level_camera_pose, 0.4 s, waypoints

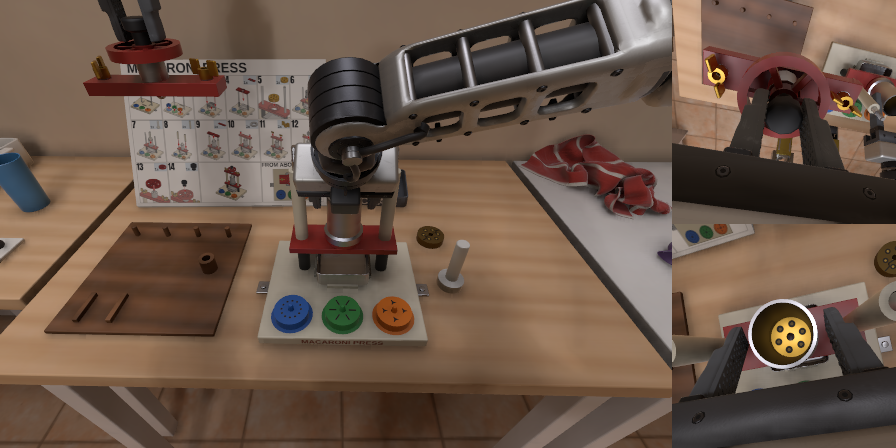R 12 264 366, 1 82 57, 100 0 -2, 67. L -227 62 423, 0 100 0, 100 0 -2, 28. Base. Head 0 40. Camera 1204, 0 64 76, 100 0 0
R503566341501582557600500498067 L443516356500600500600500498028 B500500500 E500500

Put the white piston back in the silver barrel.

R503557332501582557600500498067 L443515356500600500600500498018 E501500
